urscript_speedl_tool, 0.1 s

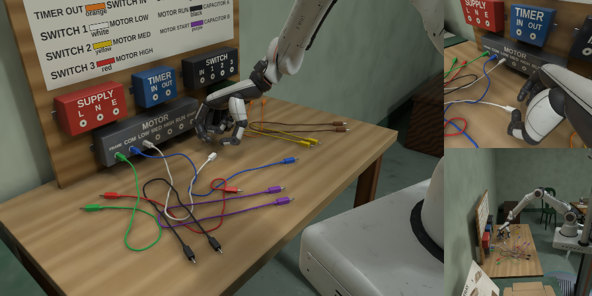R -34 465 869, -22 88 -42, -88 0 47, 10, tips 24 44 154, 25 89 157, 9 62 105, -14 57 94, -31 55 84. Base. Camera 497, -2 48 88, 100 4 0

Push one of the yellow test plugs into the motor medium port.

speedl(in_tool([0.003, 0.005, 0.073, 0.00, 0.00, 0.00]), a=5)
rq_move(236)
set_thumb([0.000, 0.000, 0.000])
set_index([0.000, 0.000, 0.000])
set_middle([0.000, 0.000, 0.000])
set_ring([0.000, 0.000, 0.000])
set_little([0.000, 0.000, 0.000])
set_base([0.000, 0.000, 0.00])
